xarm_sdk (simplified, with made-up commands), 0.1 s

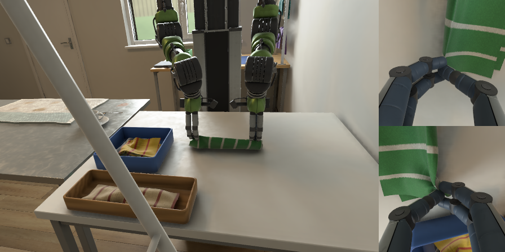R 478 -36 64, 22 0 -98, 98 1 22, 0, tips 0 -5 144, 12 5 147, -12 -1 144. L 477 174 63, 21 0 -98, -98 -1 -21, 0, tips 0 3 141, 12 -2 143, -12 1 145. Base. Camera 1213 123 451, -88 -21 -42, -20 98 -7
right.set_servo_cartesian([478.4, -36.2, 63.9, 167.3, 0.1, 90.7])
right.set_gripper_position(0)
right.move_thumb(0.0, -4.8, 144.2)
right.move_index(11.5, 4.5, 146.6)
right.move_middle(-11.5, -0.5, 143.7)
left.set_servo_cartesian([477.0, 173.8, 63.1, -167.7, -0.1, -89.5])
left.set_gripper_position(0)
left.move_thumb(0.0, 3.0, 140.6)
left.move_index(11.5, -1.9, 142.7)
left.move_middle(-11.5, 1.0, 144.7)
base.move(0.0, 0.0, 0.0)

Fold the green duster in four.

right.set_servo_cartesian([493.9, -35.7, 50.5, 169.7, 0.3, 90.7])
right.move_thumb(0.0, 17.9, 130.5)
right.move_index(11.5, -15.4, 136.3)
right.move_middle(-11.5, -13.5, 136.2)
left.set_servo_cartesian([491.9, 173.6, 49.8, -169.8, -0.2, -89.5])
left.move_thumb(0.0, -10.1, 132.9)
left.move_index(11.5, 6.6, 138.0)
left.move_middle(-11.5, 15.7, 136.5)
base.move(0.0, 0.1, 0.0)
